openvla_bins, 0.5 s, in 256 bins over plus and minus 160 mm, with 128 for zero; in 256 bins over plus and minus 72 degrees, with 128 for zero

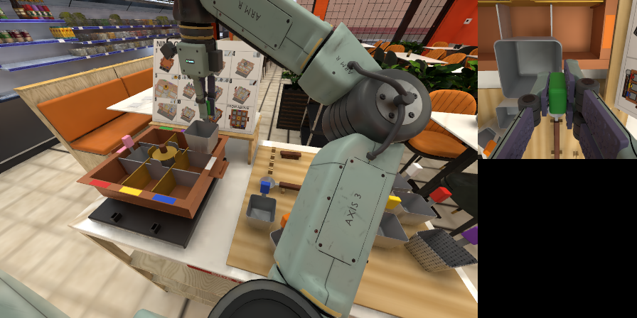R -88 -129 420, -5 73 69, 26 -66 71, 13. Base. Camera 1343, 0 -76 -65

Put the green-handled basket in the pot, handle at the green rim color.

49 93 166 128 127 129 0 128 128 128
